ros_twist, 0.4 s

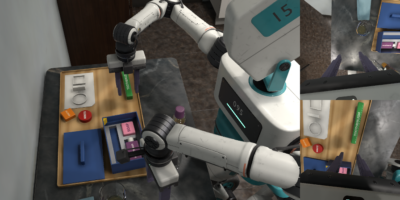R 359 -365 106, 1 1 -100, -98 18 -1, 52. L 440 100 197, 0 0 -100, 0 -100 0, 70. Base. Camera 629 508 1047, -26 -62 -74, -92 38 0

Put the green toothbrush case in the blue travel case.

right_twist: {linear: {x: -0.069, y: -0.246, z: -0.053}, angular: {x: 0.00, y: -0.01, z: -0.01}}
right_gripper: {position: 0.052}
left_twist: {linear: {x: 0.000, y: 0.000, z: 0.000}, angular: {x: 0.00, y: 0.00, z: 0.00}}
left_gripper: {position: 0.070}
cmd_vel: {linear: {x: 0.000, y: 0.000}, angular: {z: 0.000}}
